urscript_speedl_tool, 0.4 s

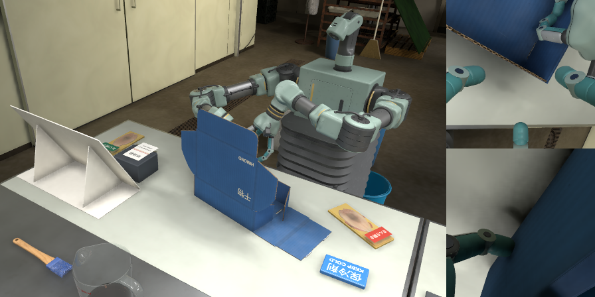R -13 784 1130, -9 99 -10, 73 0 -68, 7, tips 0 -15 132, 0 6 132, -13 7 128. L 123 676 1193, -45 89 -5, -83 -44 -34, 80, tips 0 48 147, 42 -24 147, -42 -24 146. Base. Camera 803, 2 49 87, 100 -4 0

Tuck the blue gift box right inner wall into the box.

speedl(in_tool([0.000, -0.001, 0.000, 0.00, 0.00, 0.00]), a=5) # right
rq_move(255) # right
set_thumb([0.000, 0.000, 0.000]) # right
set_index([0.002, -0.002, 0.000]) # right
set_middle([0.000, 0.000, 0.000]) # right
speedl(in_tool([-0.076, 0.003, 0.084, 0.00, 0.31, -0.24]), a=5) # left
rq_move(110) # left
set_thumb([0.000, 0.000, 0.000]) # left
set_index([0.000, 0.000, 0.000]) # left
set_middle([0.000, 0.000, 0.000]) # left
set_base([0.000, 0.000, 0.000])
